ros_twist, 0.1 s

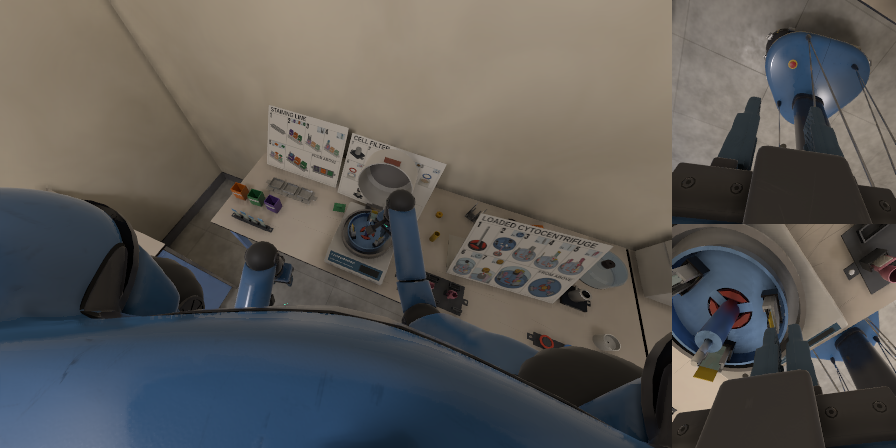R 479 -95 197, 1 0 -100, -63 -78 0, 10. L 236 223 221, 0 0 -100, 6 -100 0, 44. Base. Camera 94 14 955, 46 10 -88, 20 -98 0

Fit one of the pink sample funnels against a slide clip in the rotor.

right_twist: {linear: {x: -0.144, y: -0.170, z: -0.083}, angular: {x: 0.01, y: -0.01, z: 0.72}}
right_gripper: {position: 0.030}
left_twist: {linear: {x: 0.000, y: 0.000, z: 0.000}, angular: {x: 0.00, y: 0.00, z: 0.00}}
left_gripper: {position: 0.044}
cmd_vel: {linear: {x: 0.000, y: 0.000}, angular: {z: 0.00}}
